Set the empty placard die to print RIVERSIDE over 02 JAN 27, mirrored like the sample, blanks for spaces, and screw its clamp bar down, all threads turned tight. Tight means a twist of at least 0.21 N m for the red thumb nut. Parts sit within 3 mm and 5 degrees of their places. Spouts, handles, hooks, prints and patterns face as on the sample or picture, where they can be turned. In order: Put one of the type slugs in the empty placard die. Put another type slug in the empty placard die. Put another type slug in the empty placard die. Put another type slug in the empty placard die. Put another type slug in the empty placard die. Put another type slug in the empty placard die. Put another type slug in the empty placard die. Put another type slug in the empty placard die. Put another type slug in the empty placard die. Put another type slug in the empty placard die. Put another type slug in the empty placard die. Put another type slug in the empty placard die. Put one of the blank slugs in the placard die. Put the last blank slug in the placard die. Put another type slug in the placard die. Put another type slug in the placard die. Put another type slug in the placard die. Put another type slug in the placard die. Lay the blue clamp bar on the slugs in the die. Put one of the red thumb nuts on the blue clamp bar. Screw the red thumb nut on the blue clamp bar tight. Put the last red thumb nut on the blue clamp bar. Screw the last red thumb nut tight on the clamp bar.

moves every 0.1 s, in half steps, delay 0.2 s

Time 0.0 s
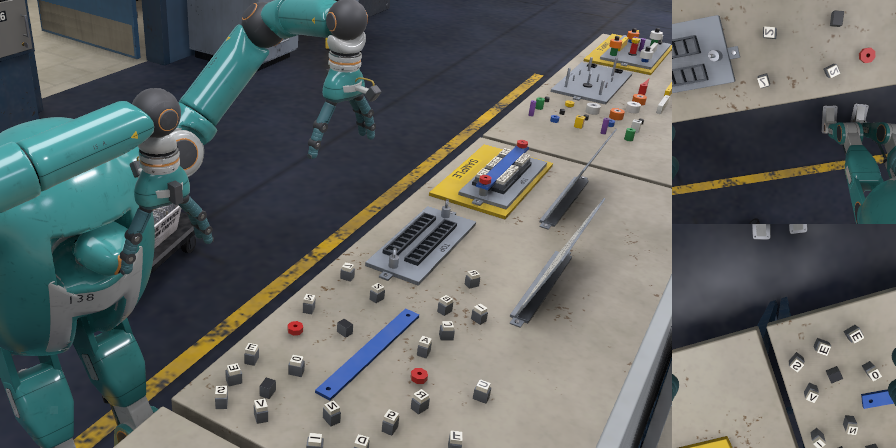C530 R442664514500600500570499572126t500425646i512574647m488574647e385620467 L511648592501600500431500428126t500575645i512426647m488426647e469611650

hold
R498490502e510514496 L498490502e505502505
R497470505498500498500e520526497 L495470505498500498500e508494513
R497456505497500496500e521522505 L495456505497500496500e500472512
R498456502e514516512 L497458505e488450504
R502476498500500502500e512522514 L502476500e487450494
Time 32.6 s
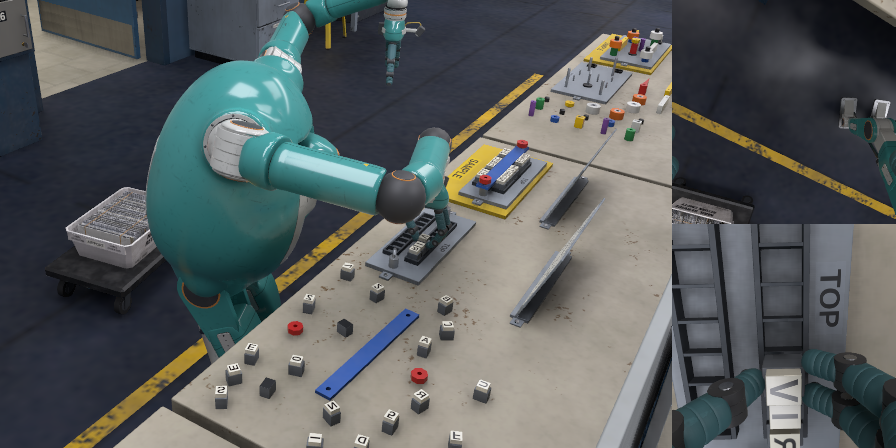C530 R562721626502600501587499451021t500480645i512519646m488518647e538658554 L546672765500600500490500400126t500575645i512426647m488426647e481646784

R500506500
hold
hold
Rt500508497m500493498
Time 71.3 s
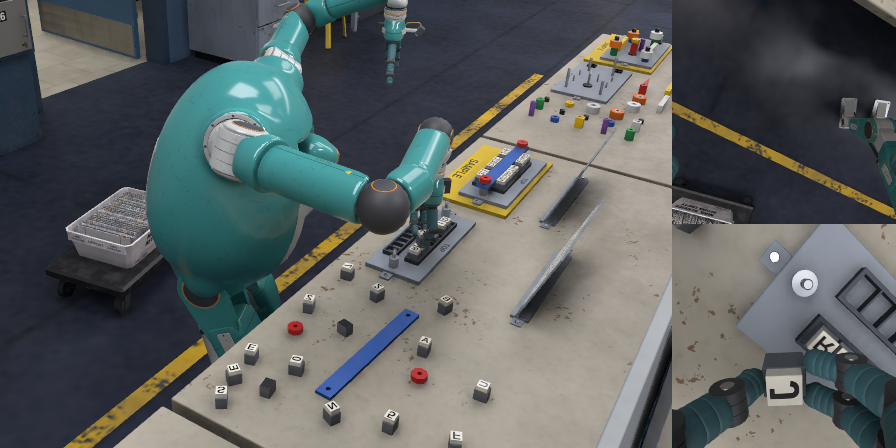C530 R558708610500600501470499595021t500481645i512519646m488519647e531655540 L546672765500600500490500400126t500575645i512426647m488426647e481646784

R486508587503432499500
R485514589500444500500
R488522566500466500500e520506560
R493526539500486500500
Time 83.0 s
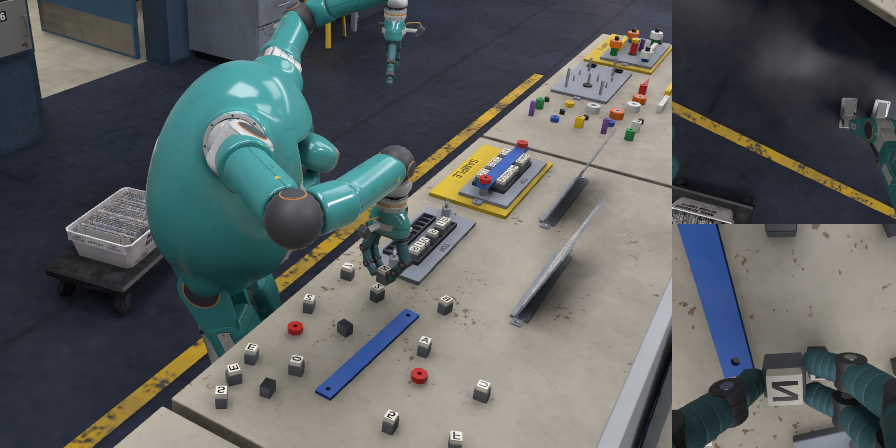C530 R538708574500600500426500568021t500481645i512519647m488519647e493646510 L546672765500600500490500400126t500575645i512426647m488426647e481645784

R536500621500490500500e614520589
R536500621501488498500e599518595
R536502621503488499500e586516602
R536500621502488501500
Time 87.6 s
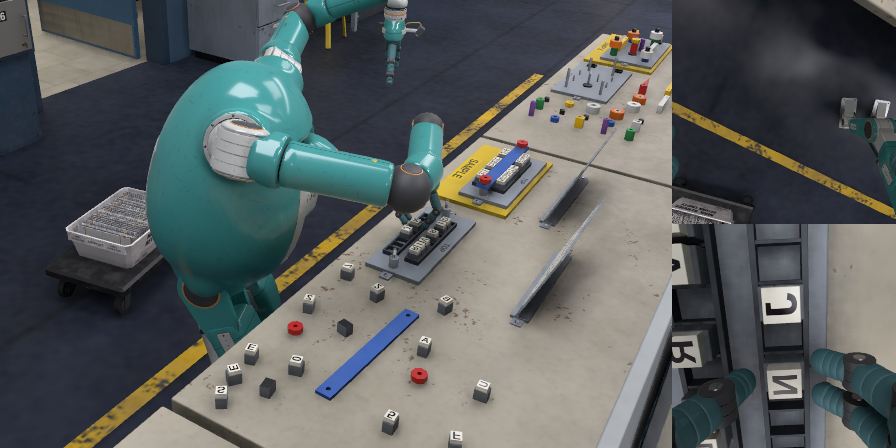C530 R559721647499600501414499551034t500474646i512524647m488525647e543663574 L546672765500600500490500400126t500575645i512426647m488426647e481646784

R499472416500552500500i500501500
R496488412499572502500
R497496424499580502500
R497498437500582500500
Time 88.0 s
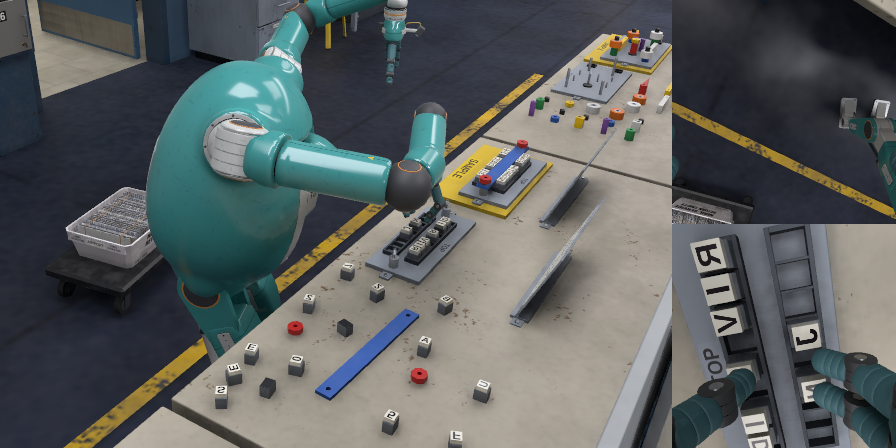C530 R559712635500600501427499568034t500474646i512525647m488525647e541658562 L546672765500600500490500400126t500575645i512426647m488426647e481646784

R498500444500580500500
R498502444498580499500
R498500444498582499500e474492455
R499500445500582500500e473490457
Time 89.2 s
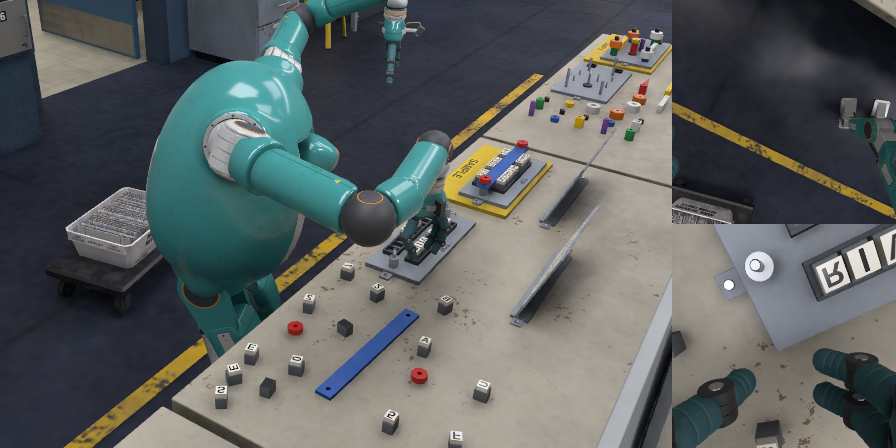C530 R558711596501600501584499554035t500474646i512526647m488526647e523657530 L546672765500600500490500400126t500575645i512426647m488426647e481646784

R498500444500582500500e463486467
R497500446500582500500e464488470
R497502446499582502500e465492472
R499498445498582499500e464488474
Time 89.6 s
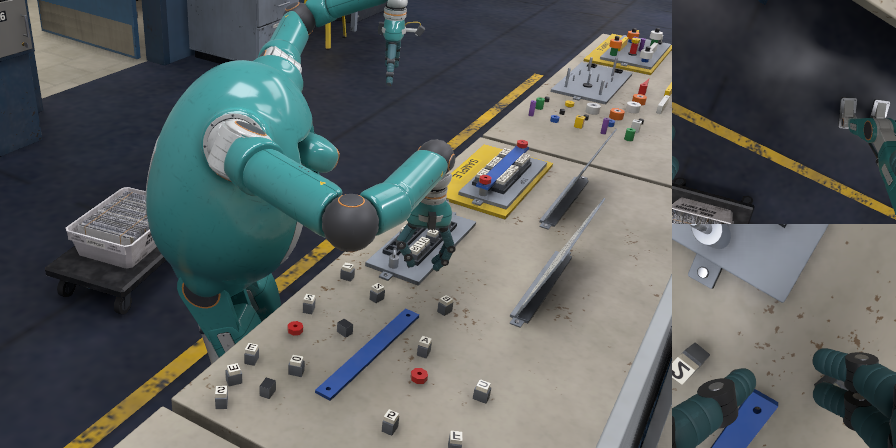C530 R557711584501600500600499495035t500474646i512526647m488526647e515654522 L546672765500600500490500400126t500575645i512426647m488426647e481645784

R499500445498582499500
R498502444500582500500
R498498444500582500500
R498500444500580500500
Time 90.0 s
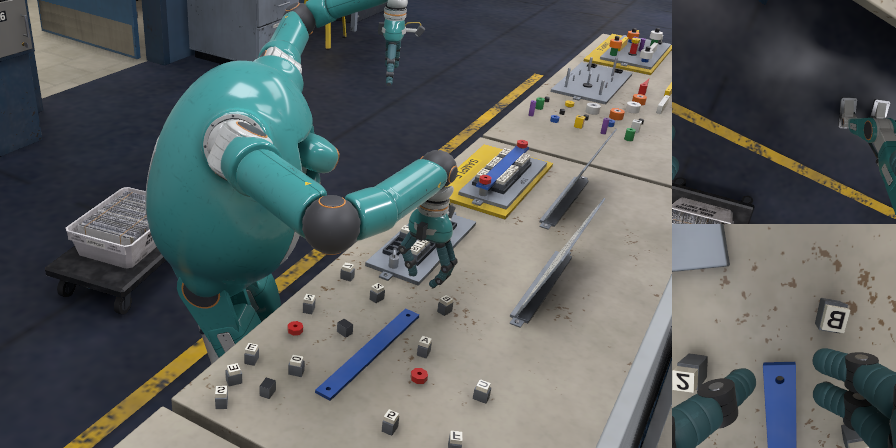C530 R557711572500600500579500439035t500474646i512526647m488526647e507652517 L546672765500600500490500400126t500575645i512426647m488426647e481646784

R499500445500580500500
R498500443498582499500
R499502438498582499500
R498508431500578500500
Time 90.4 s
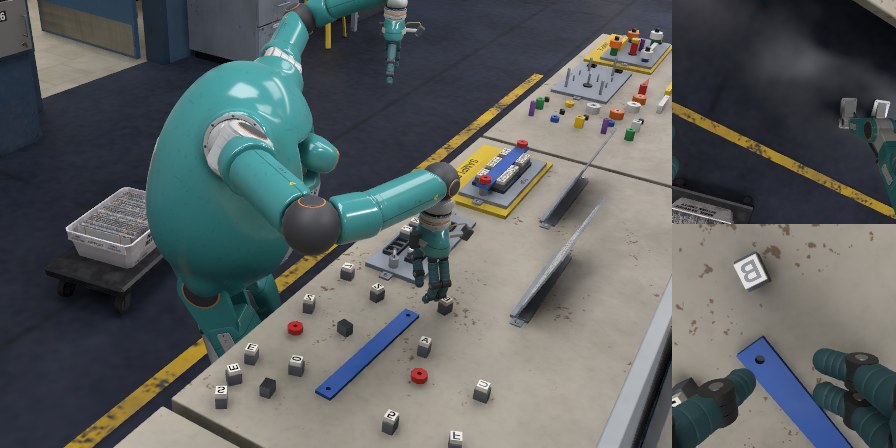C530 R557711560500600500529500404035t500474646i512526647m488526647e499650512 L546672765500600500490500400126t500575645i512426647m488426647e481646784

R497518419500572500500e460484486
R495528427500552500500
R498534452498528499500
R500530479498510499500
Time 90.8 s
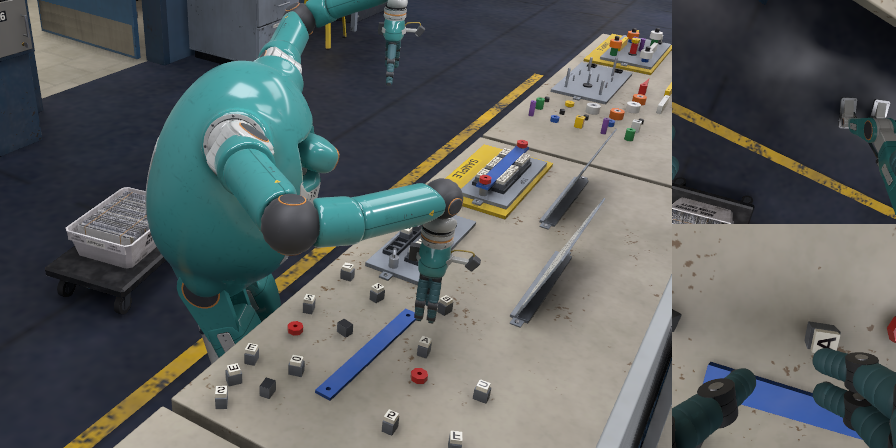C530 R556713545500600500472500404035t500474646i512526647m488526647e491648509 L546672765500600500490500400126t500575645i512426647m488426647e481646784

R501514494
R499504497500500500500
hold
hold
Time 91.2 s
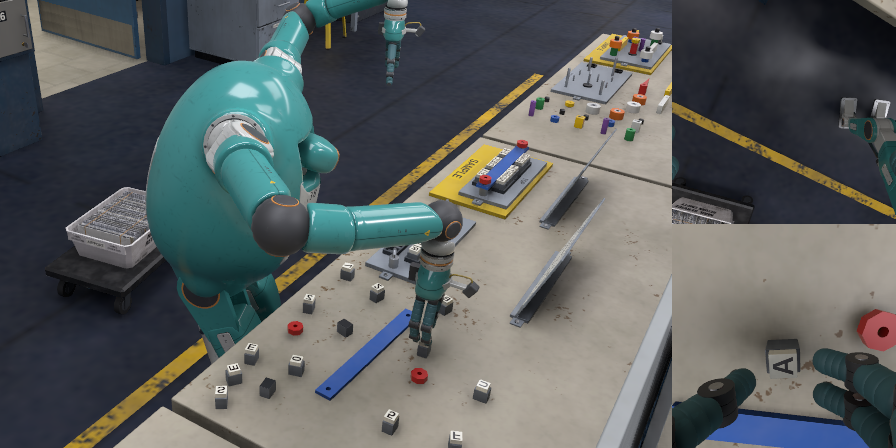C530 R556718539500600500459500409035t500474646i512526647m488526647e488649508 L546672765500600500490500400126t500575645i512426647m488426647e481646784

R501514503
R501530503500502500500
R500536500
R500532500
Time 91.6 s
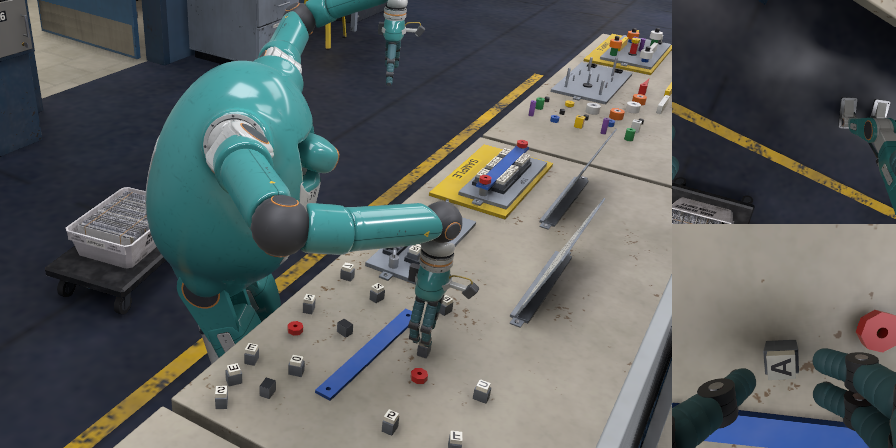C530 R556720539500600500459500409035t500474646i512526647m488526647e488649508 L546672765500600500490500400126t500575645i512426647m488426647e481646784

R499520502
hold
hold
R500500500
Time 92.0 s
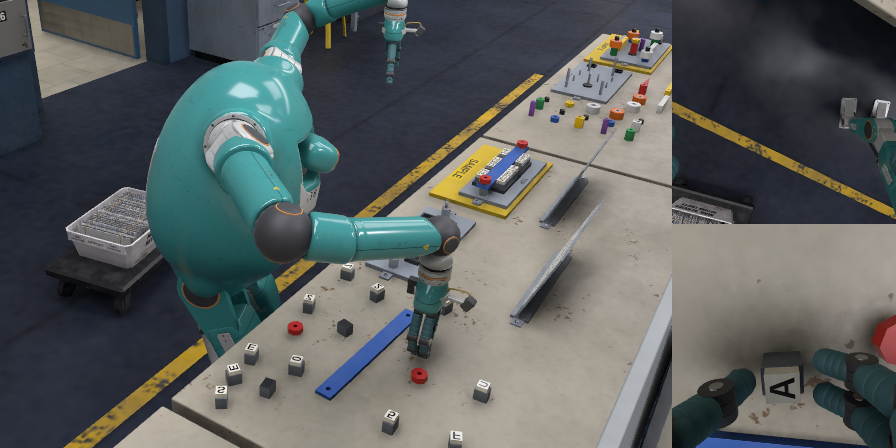C530 R556726539500600500458500409035t500474646i512526647m488526647e489652508 L546672765500600500490500400126t500575645i512426647m488426647e481646784

Rt500505500i500495500m500496500
Rt500506500i500494500m500495500
Rt500506500m500495500
R502500501t500506500i500494500m500495500
Rt500506500i500494500m500495500
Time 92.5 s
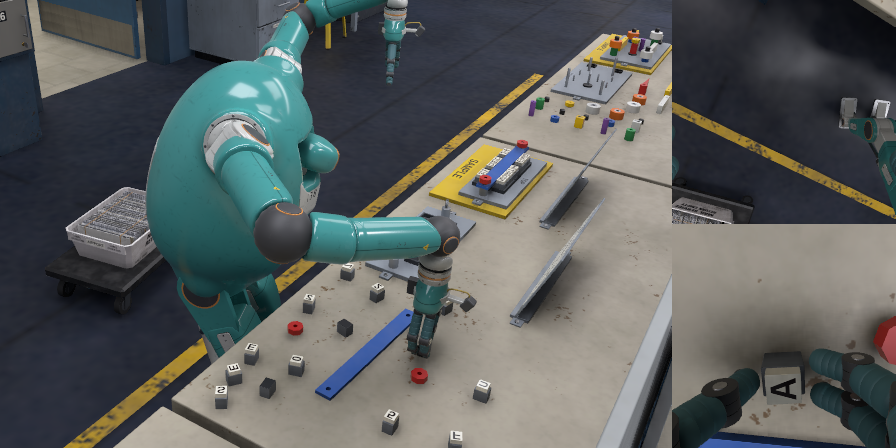C530 R556726539500600500458500409028t500478646i512522647m488523647e489652508 L546672765500600500490500400126t500575645i512426647m488426647e481646784

Rt500503499i500498499m500499499
R500498500t500506497i500496498m500496498
R500480500t500509496i500493497m500494498
R499458502t500510496i500492497m500492498
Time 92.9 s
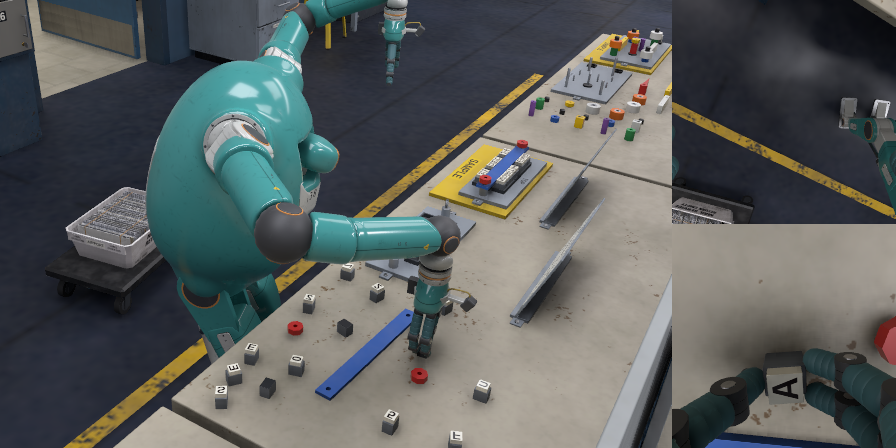C530 R556726539500600500458500409023t500480647i512520648m488520647e489652508 L546672765500600500490500400126t500575645i512426647m488426647e481646784

R500436513500496500500
R502428530499486502500
R502438557499462502500
R501458580500438500500
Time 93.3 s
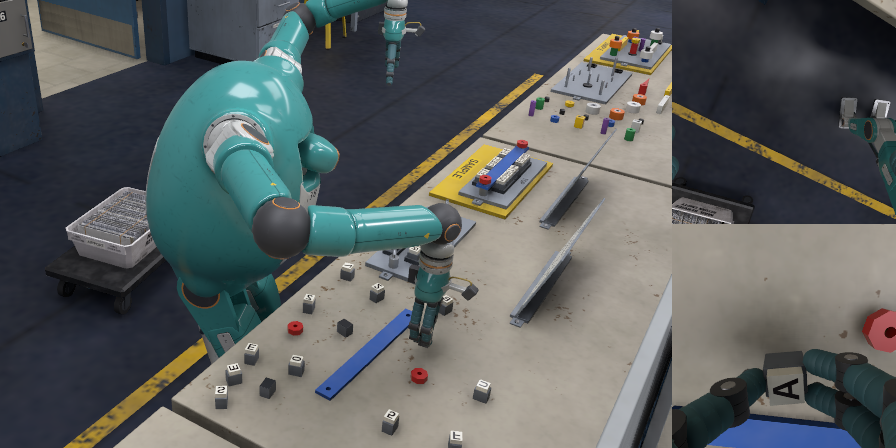C530 R556718540500600500459500409021t500481646i512520647m488520647e489649508 L546672765500600500490500400126t500575645i512426647m488426647e481646784

R500480577502424501500
R501492566502418501500e535506514
R501498559500416500500e536506517
R500500556500416500500e537508520
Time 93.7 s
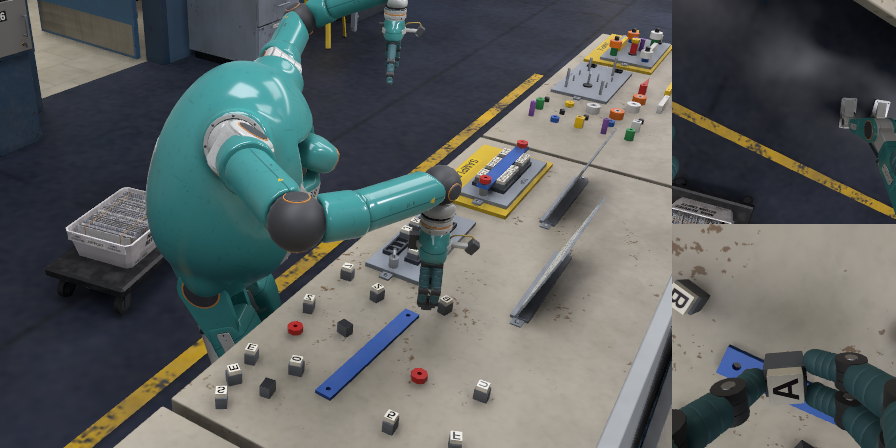C530 R556708554500600500499500400021t500481646i512520647m488520647e495648511 L546672765500600500490500400126t500575645i512426647m488426647e481646784

R500500556502416501500
R501502555502416501500
R502500556500416500500
R502500557500418500500
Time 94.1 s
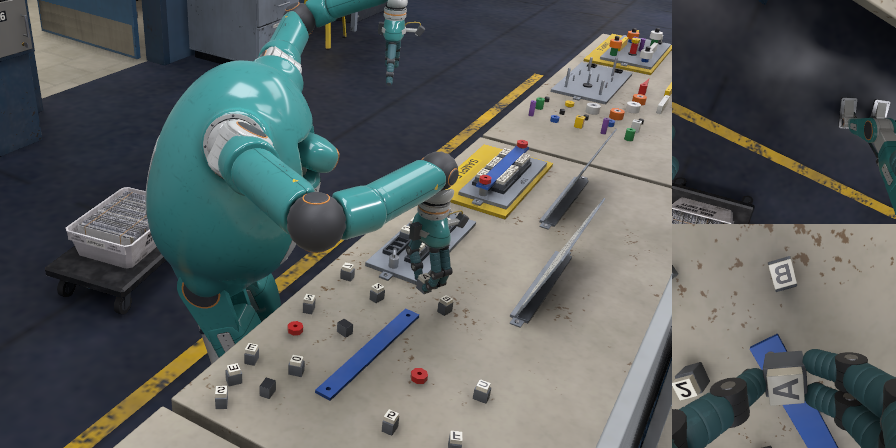C530 R556708567500600500559500419021t500481646i512520647m488520647e503650514 L546672765500600500490500400126t500575645i512426647m488426647e481646784

R500500556500418500500
R501500555502416501500
R501500555502416501500
R501500555500416500500e538502531
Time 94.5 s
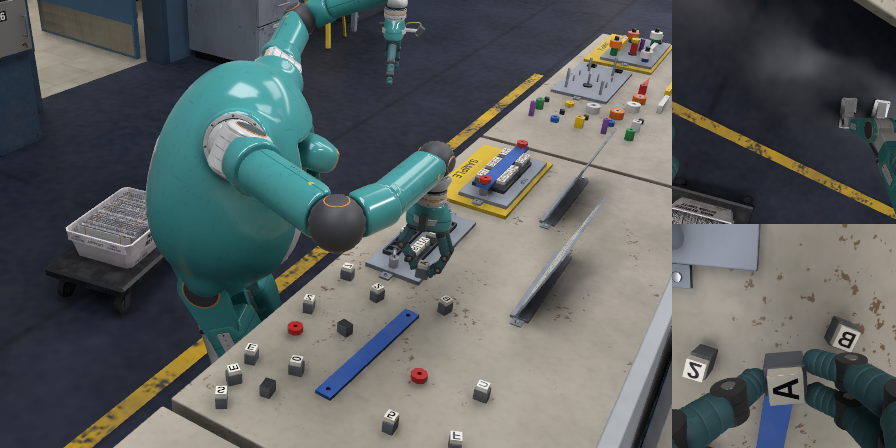C530 R556708579501600499595499469021t500481646i512520647m488520647e511653519 L546672765500600500490500400126t500575645i512426647m488426647e481646784

R500500556500416500500
R500498556500416500500
R501500555500416500500
R501500555500416500500
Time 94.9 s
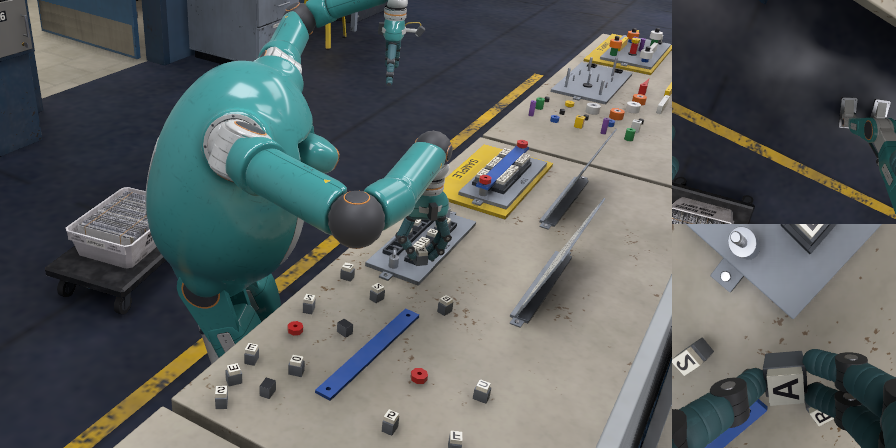C530 R556708591501600500595499531021t500481646i512520647m488520647e519654526 L546672765500600500490500400126t500575645i512426647m488426647e481646784

R501500555502416501500
R500500556502416501500
R500500556500416500500
R501500555500416500500
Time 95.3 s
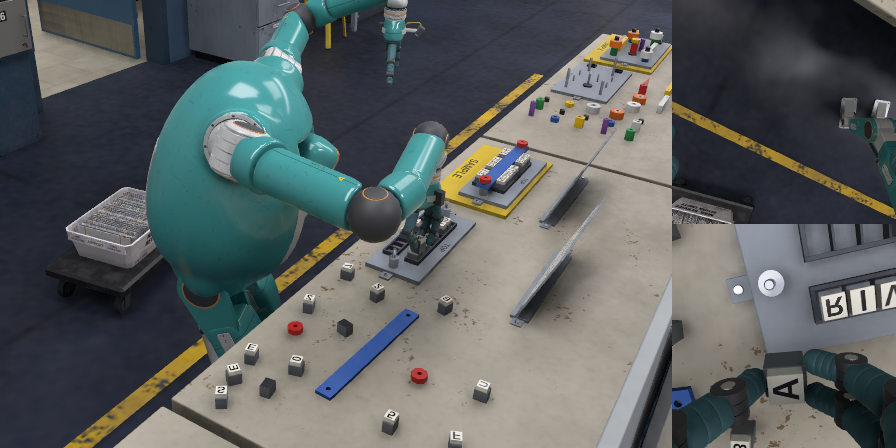C530 R556708603501600500558499581021t500481646i512520647m488520647e527656534 L546672765500600500490500400126t500575645i512426647m488426647e481646784

R501500555502416501500
R501500555503416499500e526496545
R500500556501416498500
R502500557500416500500
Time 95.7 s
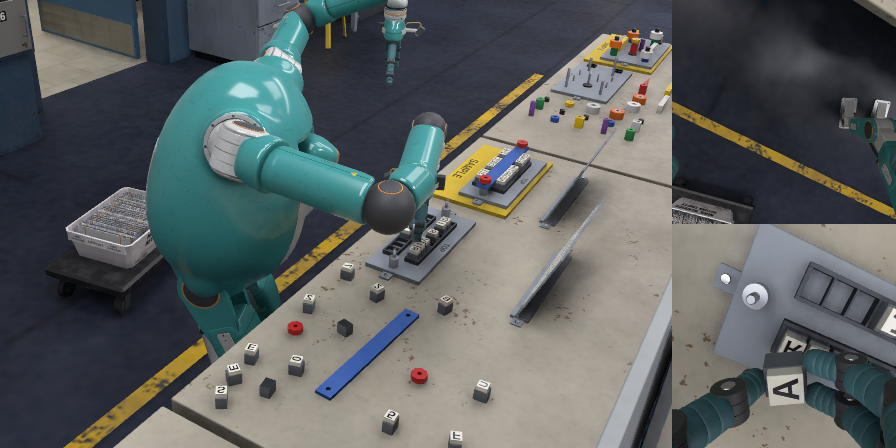C530 R556708615500600501499499600021t500481646i512520647m488520647e533658544 L546672765500600500490500400126t500575645i512426647m488426647e481646784

R501502564500416500500
R500506572500418500500
R500522577502432501500
R499538570502452501500
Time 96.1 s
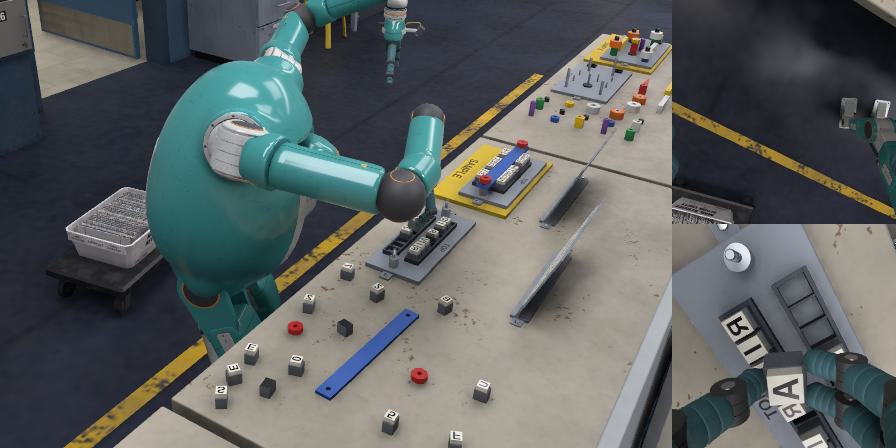C530 R556708628500600501441499580021t500481646i512520647m488520647e539657555 L546672765500600500490500400126t500575645i512426647m488426647e481646784

R500546543501474498500
R501544516
R499528502
hold
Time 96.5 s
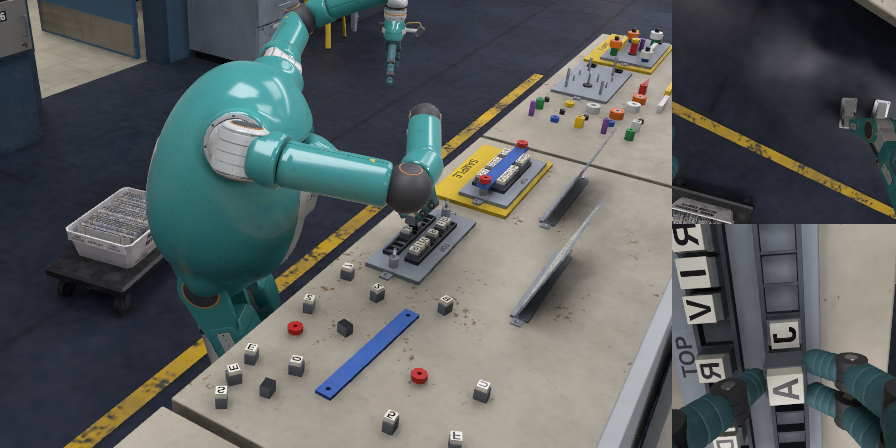C530 R556715642499600501415499552021t500481646i512520647m488520647e543661568 L546672765500600500490500400126t500575645i512426647m488426647e481646784

R500500500500500500500
hold
hold
R501502498500504500500
R501506498500506500500
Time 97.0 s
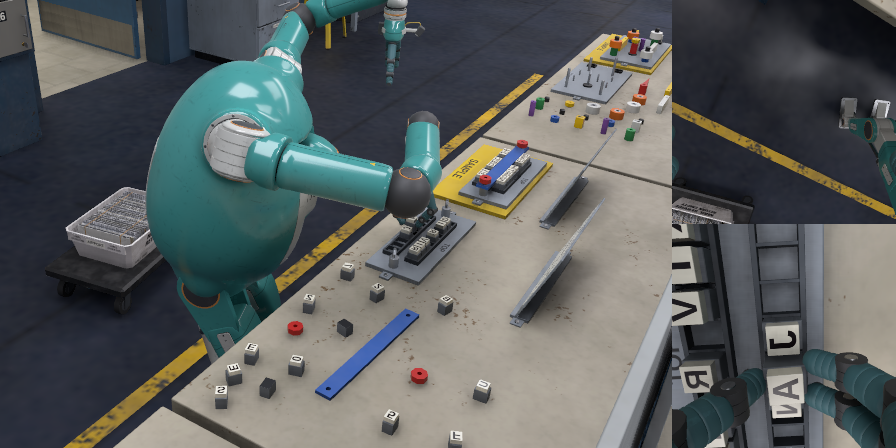C530 R556719642499600501415499552021t500481646i512520647m488520647e542664568 L546672765500600500490500400126t500575645i512426647m488426647e481646784

R503510499
R502510501
R500510500
R498510499
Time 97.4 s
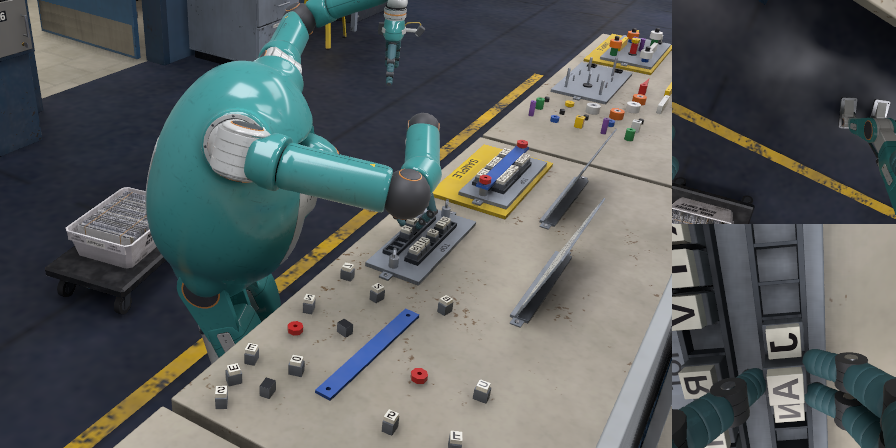C530 R556720642499600501416499554021t500481646i512520647m488520647e542664568 L546672765500600500490500400126t500575645i512426647m488426647e481646784

R498510499
R500510500
R500508500
R500506500
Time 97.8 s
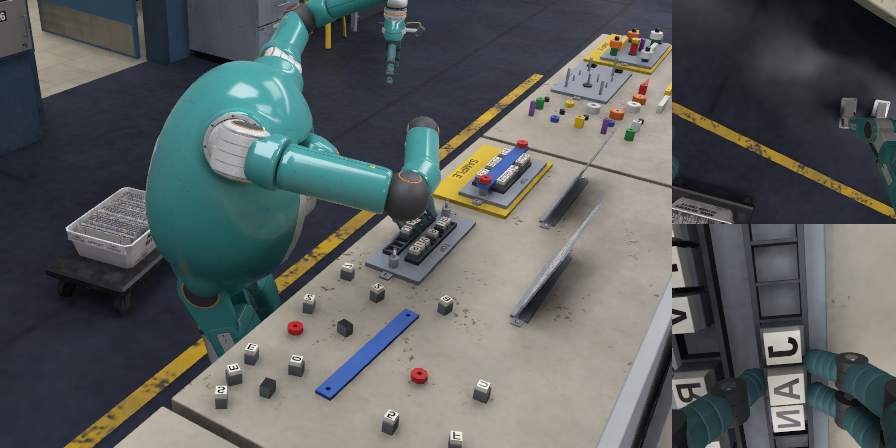C530 R556722642499600501416499554021t500482645i512520647m488520647e542665568 L546672765500600500490500400126t500575645i512426647m488426647e481646784

hold
hold
Rt500506498i500494498m500494498
Rt500502499i500498499m500498499
Rt500499500i500501500m500501500
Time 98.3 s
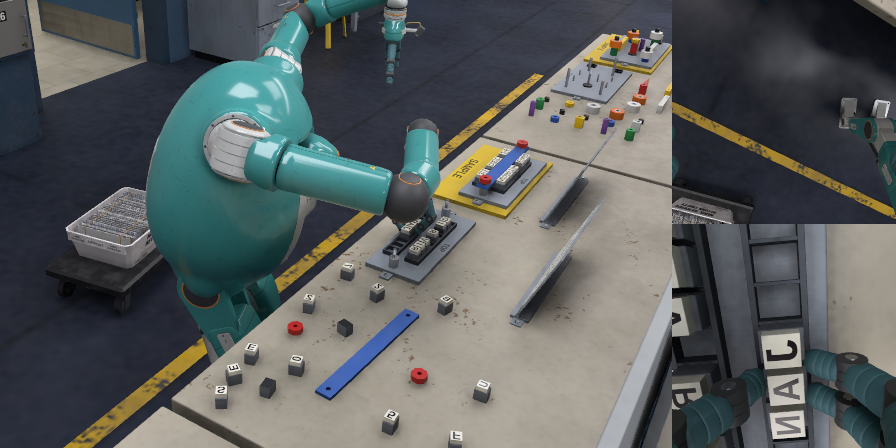C530 R556723642499600501416499554021t500482645i512520647m488520647e542666568 L546672765500600500490500400126t500575645i512426647m488426647e481646784

Rt500498500i500502500m500502500
Rt500497500i500503500m500504500
Rt500496500i500504500m500504500
Rt500496500
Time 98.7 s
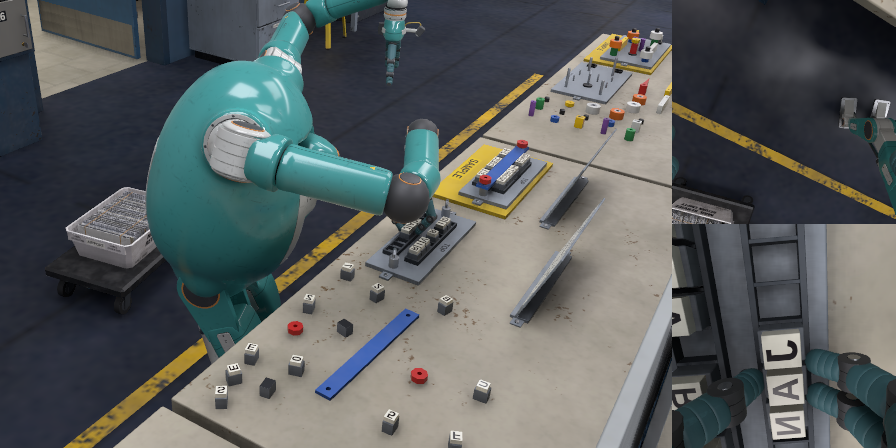C530 R556724642499600501416499554025t500479646i512521647m488522647e542666568 L546672765500600500490500400126t500575645i512426647m488426647e481646784

Rt500497500m500501500
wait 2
R500498500
R501488498
R503474499
